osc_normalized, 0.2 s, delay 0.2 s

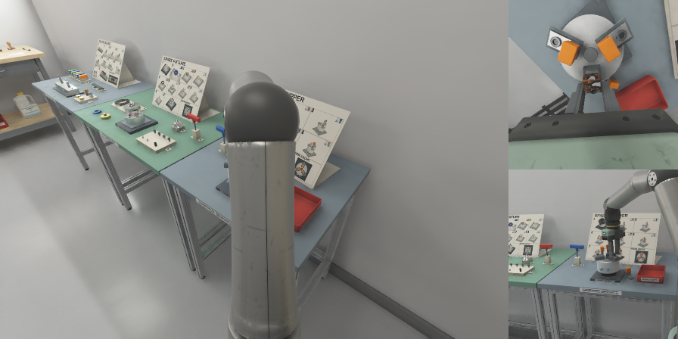R 413 -381 131, -1 0 -100, -49 -87 0, 27. Camera -11 84 607, 51 -60 -61, -76 -65 0

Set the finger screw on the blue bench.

[0.000, 0.000, 0.000, 0.000, 0.000, 0.000, 1.00]
